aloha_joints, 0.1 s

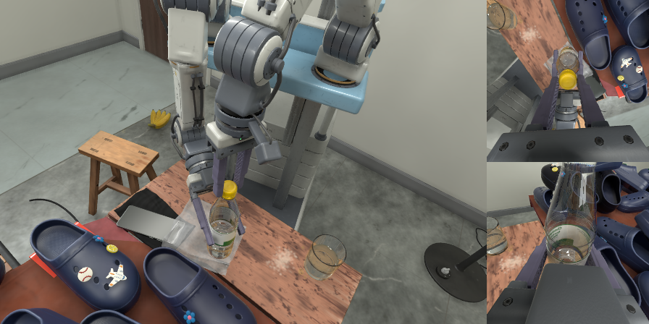R joints -20 65 120 -26 -73 -3, 735 88 850, 63 68 -38, 73 -68 0, 56. L joints -14 33 97 0 50 -112, 722 76 985, 0 -1 -100, 82 -57 1, 30. Torso joints 730. Camera 1042 178 1382, -69 -18 -70, -37 92 12
[-0.239, 0.569, 1.694, 0.008, 0.872, -1.946, 0.38, -0.344, 1.138, 2.101, -0.460, -1.272, -0.050, 0.71, 0.730]

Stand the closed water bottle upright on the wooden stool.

[-0.241, 0.572, 1.693, -0.002, 0.874, -1.938, 0.26, -0.341, 1.136, 2.103, -0.467, -1.273, -0.046, 0.68, 0.730]
